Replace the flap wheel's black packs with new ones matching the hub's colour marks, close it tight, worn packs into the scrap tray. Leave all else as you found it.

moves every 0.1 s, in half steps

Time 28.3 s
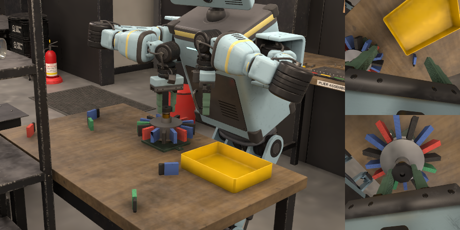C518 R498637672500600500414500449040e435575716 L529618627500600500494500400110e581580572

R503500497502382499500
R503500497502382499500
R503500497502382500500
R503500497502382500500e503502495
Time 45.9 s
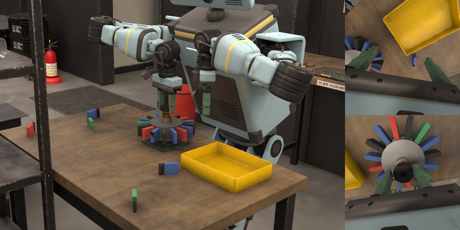C518 R498636671500600500438500578042e435571715 L529618627500600500494500400110e581580572

R500500500500510500460
R502500499500500500490
R502498499500476500490
R502496499500434498490
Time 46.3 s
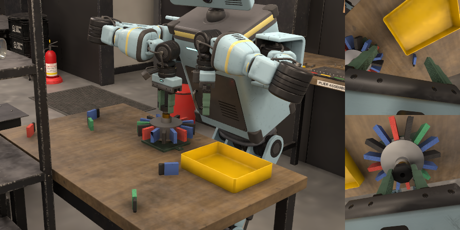C518 R498636671500600500429500571040e435571716 L529618627500600500494500400110e581580572

R502496499500402498500
R502494499500388498500e500506500
R502494499500384498500
R502494499500384498500
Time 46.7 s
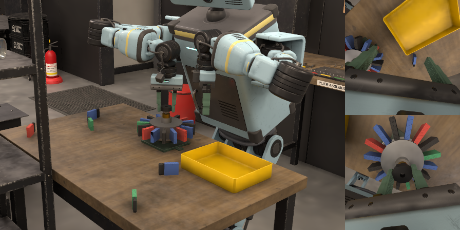C518 R498636671500600500400500496040e435573716 L529618627500600500494500400110e581580572

R502494499502382499500e501508496
R502494499502382499500
R502494499502384499500
R500494498502384500500e500502498
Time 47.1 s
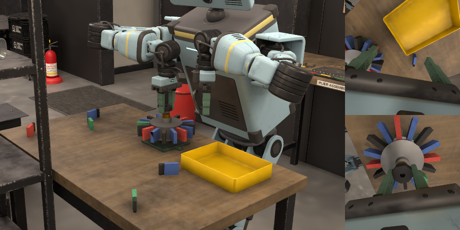C518 R498635671500600499440500420040e435576715 L529618627500600500494500400110e581580572

R500494498502384500500
R500494498502384500500
R500494498502384500500e503502497
R500494498502384500500
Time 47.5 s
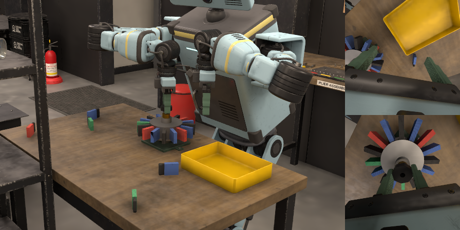C518 R498635672501600499524499403040e434577716 L529617627500600500494500400110e581580572

R500494498502384500500
R500494498501384502500
R501494496501384502500e504500493
R501494496501384502500
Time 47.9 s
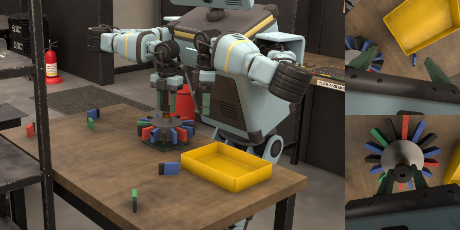C518 R498635672501600500590499457040e434579716 L529618627500600500494500400110e581580572

R501494496501384502500
R501494496501384502500e504498493
R501500496500386500500
R501500496500394498500
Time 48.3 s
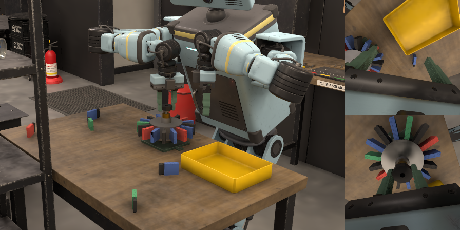C518 R498635672500600501591500540040e435580715 L529618627500600500494500400110e581580572

R501500496499422498500
R501500496498464500500
Re500492500
R503500497500498500500
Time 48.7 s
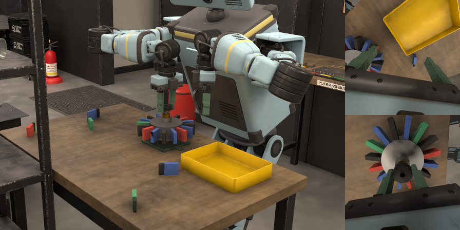C518 R498635672500600500578500563040e434580715 L529618627500600500494500400110e581580572

hold
hold
R502472499498502500500
R498448500498504500500
